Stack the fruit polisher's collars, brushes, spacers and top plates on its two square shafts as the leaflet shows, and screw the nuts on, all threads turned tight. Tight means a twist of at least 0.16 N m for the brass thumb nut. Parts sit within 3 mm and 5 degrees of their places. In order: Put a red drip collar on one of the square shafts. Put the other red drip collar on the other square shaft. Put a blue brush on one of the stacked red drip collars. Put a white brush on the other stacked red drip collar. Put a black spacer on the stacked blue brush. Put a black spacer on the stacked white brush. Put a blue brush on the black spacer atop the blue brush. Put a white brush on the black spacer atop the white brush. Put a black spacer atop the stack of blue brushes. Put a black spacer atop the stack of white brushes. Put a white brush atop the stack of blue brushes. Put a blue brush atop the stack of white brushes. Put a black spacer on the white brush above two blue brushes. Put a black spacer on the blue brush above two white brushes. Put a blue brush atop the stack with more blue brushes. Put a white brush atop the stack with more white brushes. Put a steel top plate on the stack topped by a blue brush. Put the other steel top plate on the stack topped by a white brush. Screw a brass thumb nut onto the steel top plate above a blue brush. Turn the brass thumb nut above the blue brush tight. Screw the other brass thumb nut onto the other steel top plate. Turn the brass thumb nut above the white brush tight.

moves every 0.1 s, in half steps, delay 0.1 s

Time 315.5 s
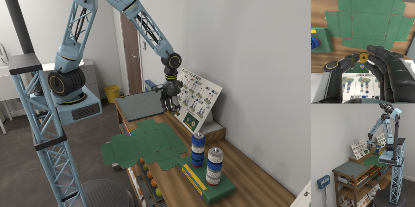C527 R523630491500600501463500593024t500478675i530518677m500524679r470517677e449474470

R543472396
R544472398
R542474399498502501500i500499500m500490497r500499500
R541476397
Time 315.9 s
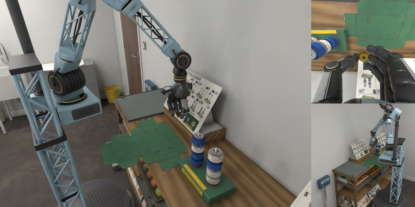C527 R532624469500600500463500593024t500478675i530518677m500524679r470517677e447475461

R543476396
R543476396
R541478397
R539484406
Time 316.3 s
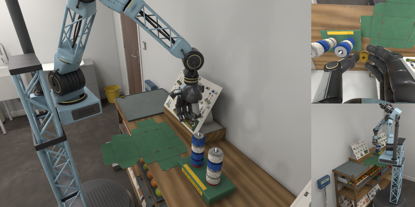C527 R541619447500600500463500593024t500477675i530517677m500524679r470517677e449479452

R534492416t500505499
R524500442499502498500
R513506465m500491497
R506504487t500505499m500492498
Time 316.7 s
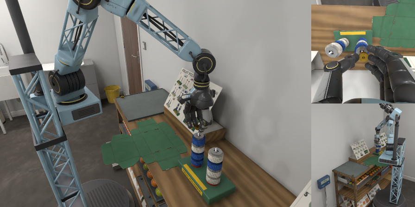C527 R548618431500600500464500593024t500477676i530517677m500524679r470517677e452485444

Rt500504499i500501500r500501500
Rt500503499m500493498
hold
Ri500501500m500494498r500501500
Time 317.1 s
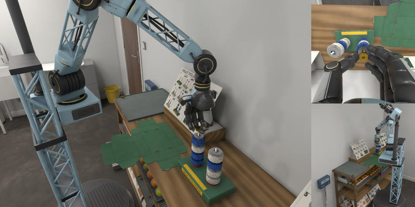C527 R548618431500600500464500593024t500477676i530518677m500524679r470517677e452485444

R501502502m500493498
R501506502t500504499
R499508503
R499510503t500505498i500499500m500492497r500499500
R499508503
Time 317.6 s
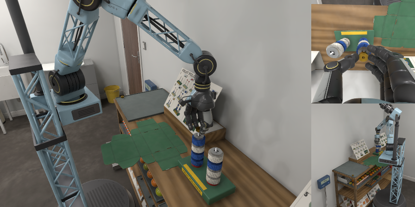C527 R548619431500600500464500593024t500477676i530518677m500524679r470518677e453485443

R501508502e502506492
R501508502
R500510500t500506499
R500510500
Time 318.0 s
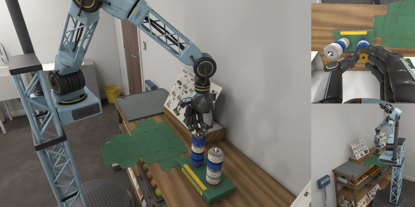C527 R548621431500600500464500593024t500477676i530517677m500524678r470517677e453487442

R498508501m500491498
R498508501t500505498m500492498
R500508500t500504498m500493498
Rt500503498i500501500m500494498r500501500
